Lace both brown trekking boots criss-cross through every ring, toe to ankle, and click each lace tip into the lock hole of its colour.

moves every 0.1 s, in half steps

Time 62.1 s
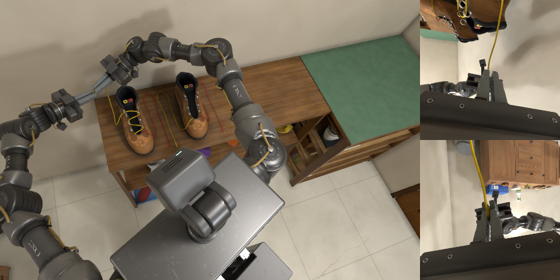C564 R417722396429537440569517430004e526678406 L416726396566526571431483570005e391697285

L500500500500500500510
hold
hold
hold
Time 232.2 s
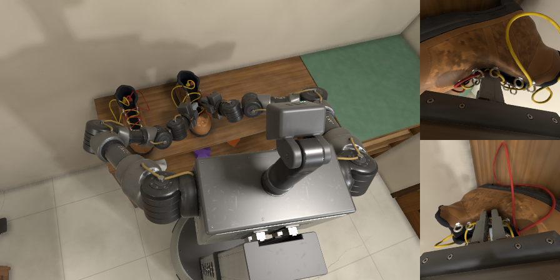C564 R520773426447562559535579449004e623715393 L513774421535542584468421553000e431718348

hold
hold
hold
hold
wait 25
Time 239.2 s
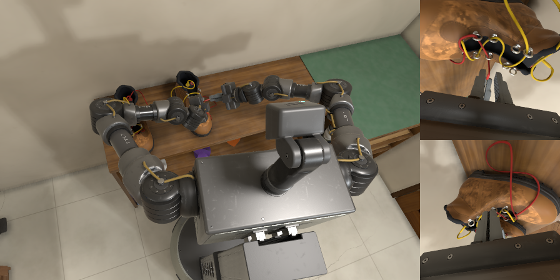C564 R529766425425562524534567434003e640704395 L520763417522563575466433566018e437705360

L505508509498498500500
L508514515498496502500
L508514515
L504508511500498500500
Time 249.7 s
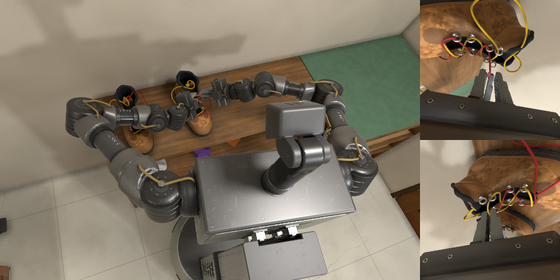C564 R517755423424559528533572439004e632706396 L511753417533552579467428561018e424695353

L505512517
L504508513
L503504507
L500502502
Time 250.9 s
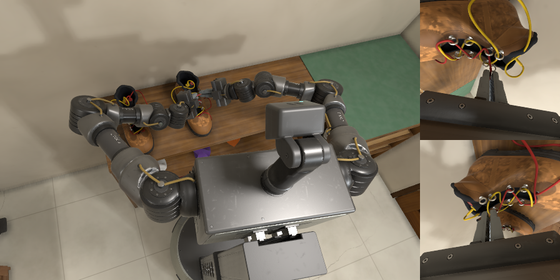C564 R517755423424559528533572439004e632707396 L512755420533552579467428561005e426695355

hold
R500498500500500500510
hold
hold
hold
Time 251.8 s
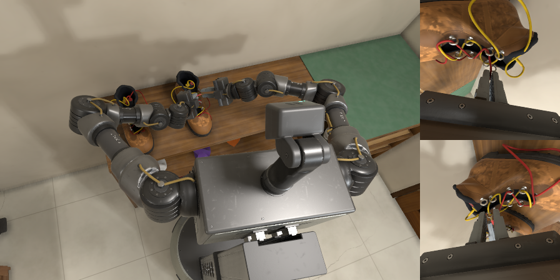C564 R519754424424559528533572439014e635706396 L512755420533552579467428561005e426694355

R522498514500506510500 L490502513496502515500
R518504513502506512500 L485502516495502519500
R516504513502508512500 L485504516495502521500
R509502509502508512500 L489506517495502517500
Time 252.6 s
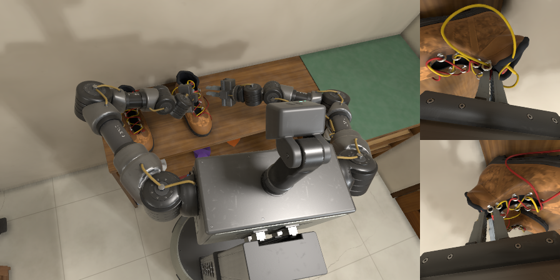C564 R524755428419545538514577438014e642714390 L508757427523563574484427567005e432685362

R500500500501502504500 L500502502
hold
R500498498500500500500
R500498500
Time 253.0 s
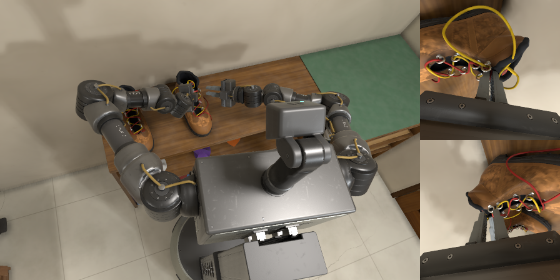C564 R524755428419544538513578438014e643715389 L508757427523563574485427567005e432685362

hold
hold
hold
hold
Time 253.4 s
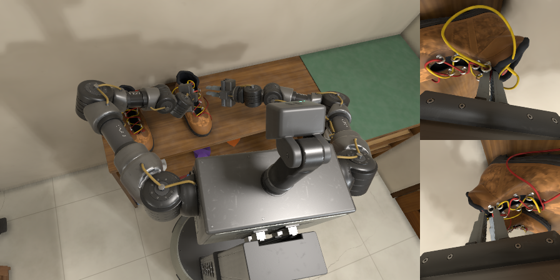C564 R524755428419544538513577438014e643715389 L508757427523563574485427567005e432685362

hold
hold
hold
hold
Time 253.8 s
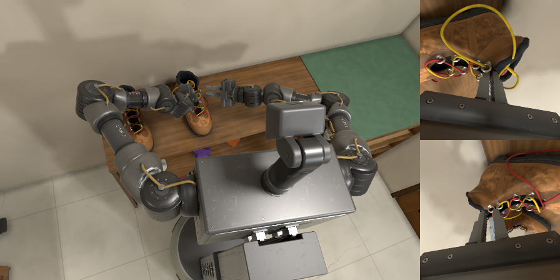C564 R524755428419544538513577438014e642715389 L508757427523563574485427567005e432685362

hold
hold
L502500500
L504500503
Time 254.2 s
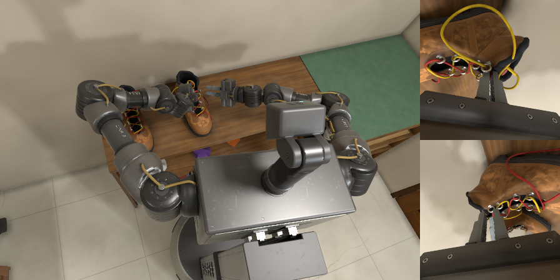C564 R524755428419544538513577438014e642715389 L508757427523563574485427567005e432685362

L505502505
R498502502 L505502505
R493508507 L509504506506506499500
R486514512 L513504508512510498500
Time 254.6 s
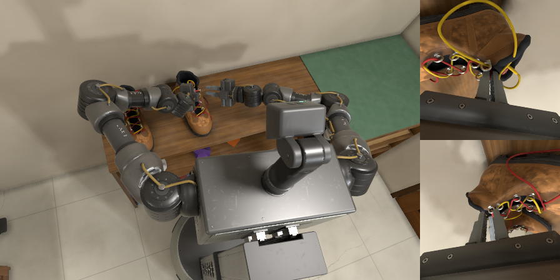C564 R523755429419544538513577438014e642716390 L509758428524562575486426566005e433687363

R486514512 L511504508512510498500
R490512511 L511500508509508497500
R493510509 L513500508507508497500
R492508509 L513500508507508497500
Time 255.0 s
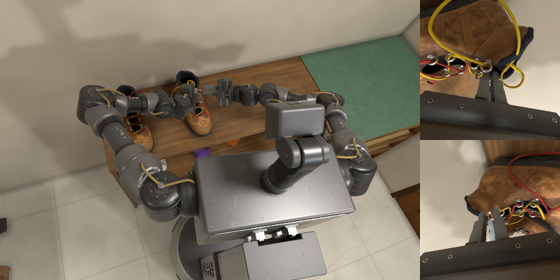C564 R521758431419544538513577438014e638717390 L512759430530556577489422562005e432690361

R491508507 L508500503506504499500
R489508504
R492506501 L500500500500500500500
R496502501
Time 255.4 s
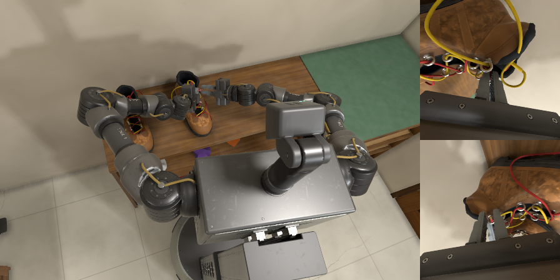C564 R519760432419544538513577438014e636718390 L512759430532554578489421560005e432692361

R498500500
hold
R500500500500500500486
hold
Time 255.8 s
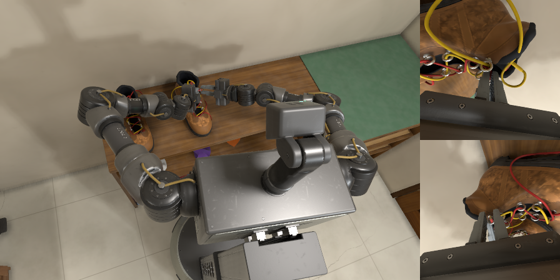C564 R518760432419544538513577438014e635718390 L513759430532555578489421560005e432692361

hold
hold
L500500500500500500510
L500500500500500500508
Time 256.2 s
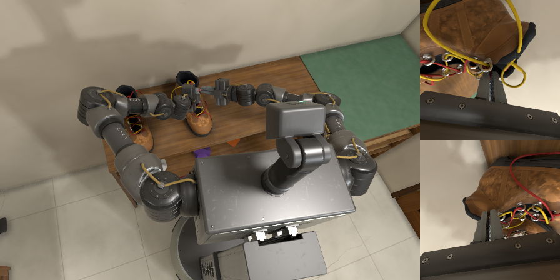C564 R518760432419544538513577438004e635718390 L513759430532555578489421560005e432692361

hold
hold
hold
hold
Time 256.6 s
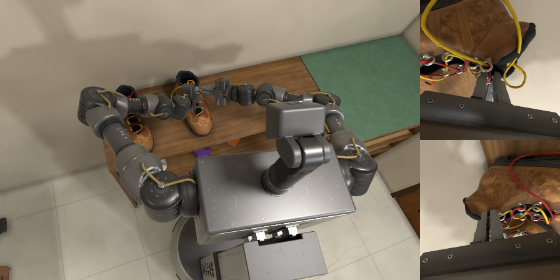C564 R518760433419544538513577438004e635718390 L513759430532555578489421560013e432692361

hold
R506500501
R510500504
R513500506501500494500
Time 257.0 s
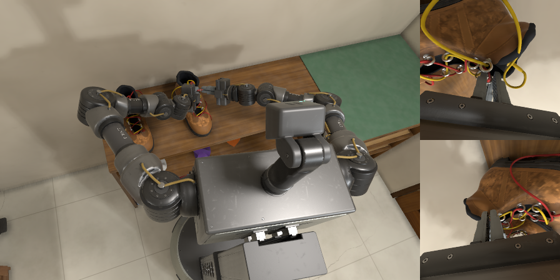C564 R519760433419544538513577438004e636718390 L513759430532555578489421560013e432692361

R517500509504498488500
R523498510506498487500
R528496513508498485500
R530496515506498485500
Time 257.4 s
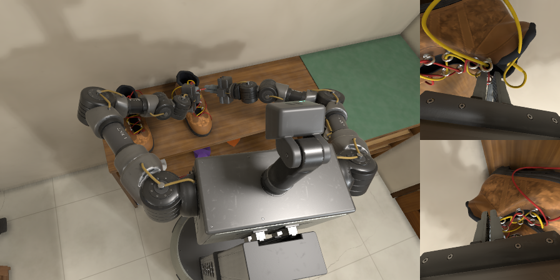C564 R523760435422550539521578442004e638714391 L513759430532555578489421560013e432692361

R532492515506496487500 L500498498
R538480516506496491500 L502490486
R546464517503498494500e535458508 L504482474500500500508e492486499
R544450515501498496500 L505478468
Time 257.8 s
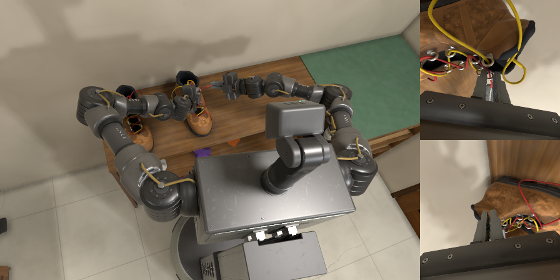C564 R530756438425554539528579445004e643707393 L513757428532555577489421560013e432690361

R536442514 L505478468
R528438513500498500500 L505480470
R525444510500498500500 L502482474
R517466507 L501488484
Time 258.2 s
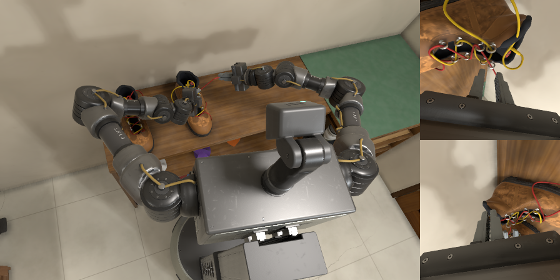C564 R537744440425554538529578445004e649698394 L514753421532555578489421560021e429689359

hold
L502500498
R500498500
hold
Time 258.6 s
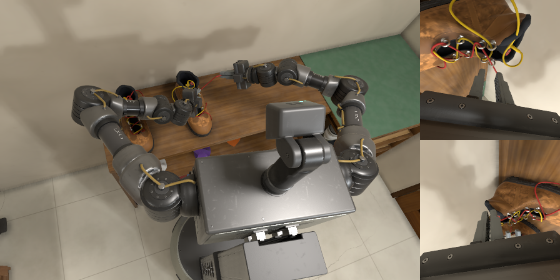C564 R538742441425554538529578445004e650697394 L514752420532555578489421560021e429688359

hold
R500500500
hold
hold
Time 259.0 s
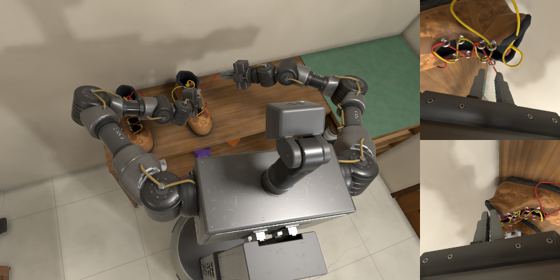C564 R538742441425554538529579445004e650697394 L514752420532555578489421560021e429688359

hold
hold
hold
hold
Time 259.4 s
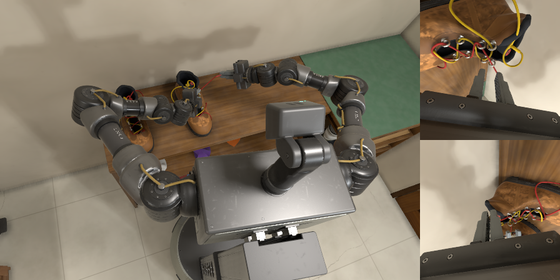C564 R538742441425554538529579445004e650697394 L514752420532555577489421560021e429688359

hold
hold
hold
hold
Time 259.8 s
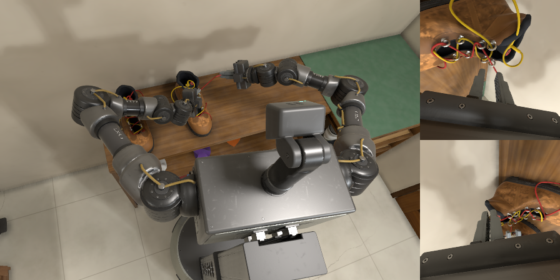C564 R538742441425554538529579445004e650697394 L514752420532555577489421560021e429688359

R504458501500498498500 L492492497495504493500
R508418503499498496500 L487484494488508486500
R512396504499498494500e506416515 L483478491484510483500
R512400502499498494500 L483478491484510483500
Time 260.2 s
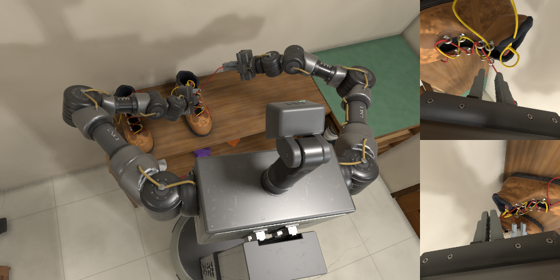C564 R539729441426556537532577446004e650687396 L512750420540557572486426566021e425684356

R515398504499498494500 L483476491485510481500
R521400509499498496500 L481476491483510479500
R525400510501498496500 L479474491483512479500
R523400508501498496500 L481474491483512481500
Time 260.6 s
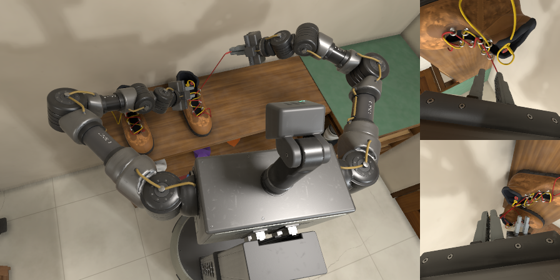C564 R543708443428560535536576446004e651672397 L508745418553558561481437576021e418679349

R521400507 L481474491483512481500
R521402509499498496500 L482472489483512479500e481480477
R523402510 L479474491483512479500
R523398508501498496500e498428488 L479472491483512479500
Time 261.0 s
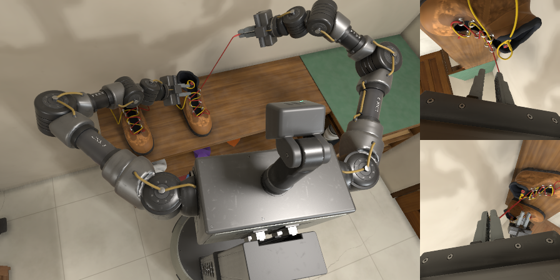C564 R548687445429562534539575446004e651658396 L503739416567556549480450584021e413675344

R523402508e496428485 L479474491483512479500
R519410507501500496500 L481474491485510481500
R512440504 L489482494490508488500
R506478503500500500500
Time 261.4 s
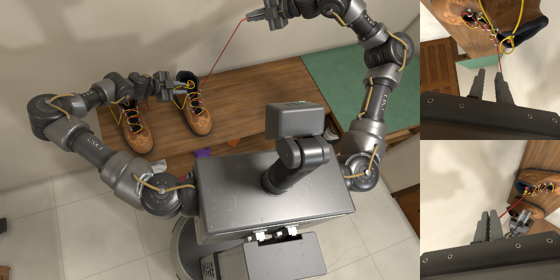C564 R551669446431564534542574447004e650645393 L499734414577552538481462591021e411674340

R504498503
hold
hold
hold
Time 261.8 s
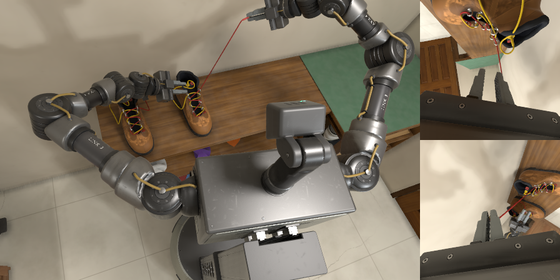C564 R552669447430563534541574447004e650645393 L500734414577552537481462591021e411674341

L501500496
R500498498
hold
hold
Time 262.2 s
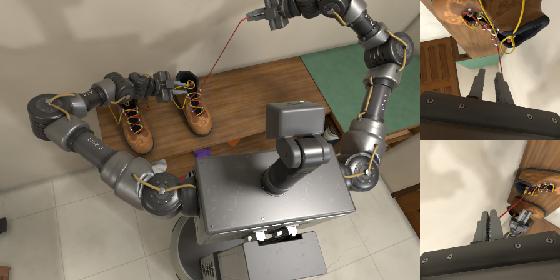C564 R552669447431563534541574447004e650645393 L500734414577552538481462591021e411674340

R494524501489504508500 L512492514498500498500
R485548504477506517500 L522486528495502493500
R483558507471508520500 L527484535493504493500
R484562510470508522500 L529484537495504493500
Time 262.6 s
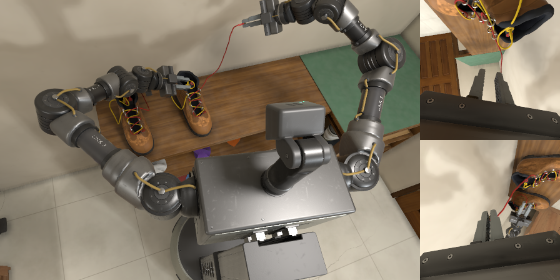C564 R549678447425560527530568433004e650653395 L504731420580550534481466592021e414674345

R483560507470508522500 L529482535495504493500
R483556503471508520500 L526482530495504493500
R481554503473508520500 L524480530495504493500
R481556503473508520500 L525482532495504493500
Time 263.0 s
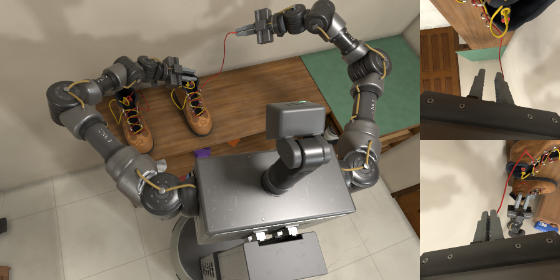C564 R545691449418554520517555418004e650666397 L510727427583547530483471594021e420674352

R483558505471508520500 L527484535493504493500
R483558507470506522500 L527484535493504493500
R474568500472500522500 L529480535493504493500
R465576490472492522500 L529480537495504493500
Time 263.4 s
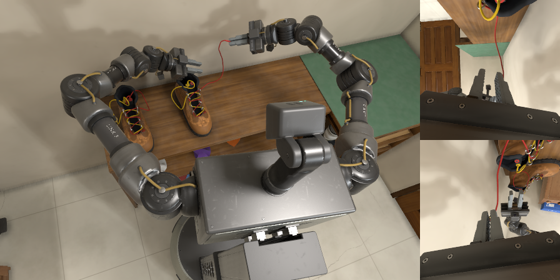C564 R541703449412545512508540409004e648681398 L515724433586544525484476596021e427675359

R461578488474488520500 L529480537495502491500
R459580487474486520500 L529480537493504491500
R459580489474488520500 L527480537493504493500
R463576488474488520500 L527480535495504493500
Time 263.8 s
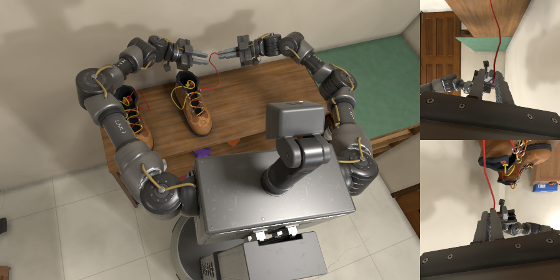C564 R531722447405530494513521403004e638695398 L522720442590540520486482597021e435676365

R479546493484494514500 L519488521
R494514497
hold
hold
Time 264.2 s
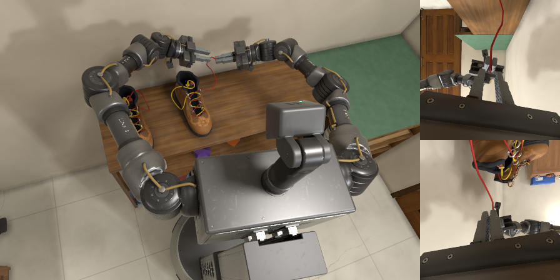C564 R530726446404526491513517402004e634700398 L523719444590539519486483598021e439676368

hold
R500500502 L500500502
R499500504 L499500504
L499500504
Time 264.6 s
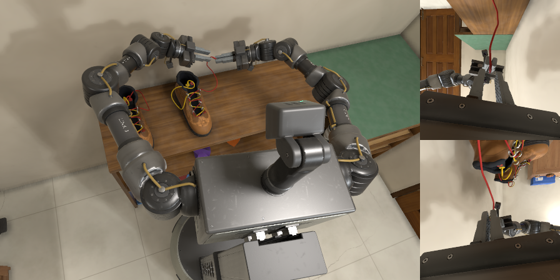C564 R530726446404526491513517402004e634699398 L523719444590539520486483598021e439676368

hold
R500500500
hold
hold
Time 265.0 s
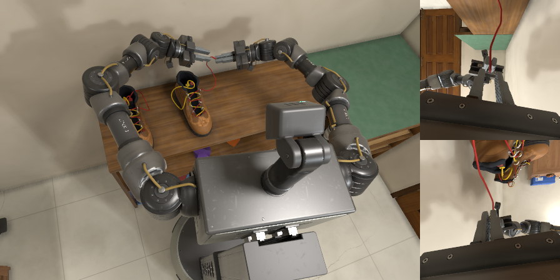C564 R530726446404526491513517402004e633699398 L523719444590539520486483598021e439676368

hold
hold
hold
hold
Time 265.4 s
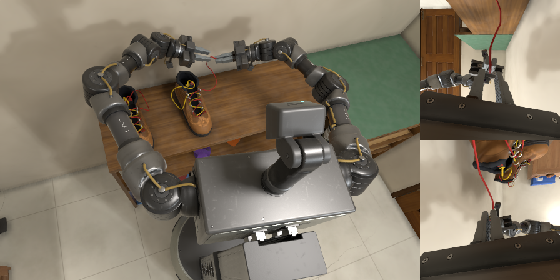C564 R530726446404526491513517402004e633699398 L523719444590539520486483598021e439676368

hold
hold
L512506504
L523514506498500498500
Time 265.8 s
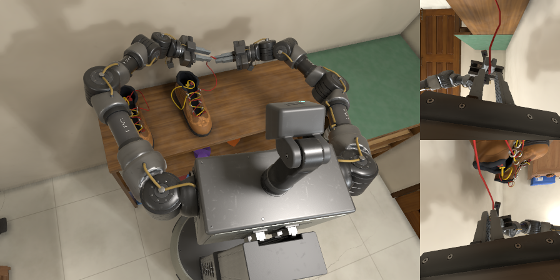C564 R530726446404526491513517402004e633699398 L525720445590538520486483598021e440677368

L523514506
R500500500 L517510505
L510504504
hold
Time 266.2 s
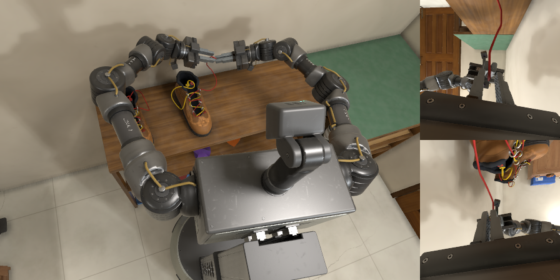C564 R530726446404526491513517402004e633699398 L528722446590538519486483598021e443679370

hold
L500500498500502500479
hold
L502500500
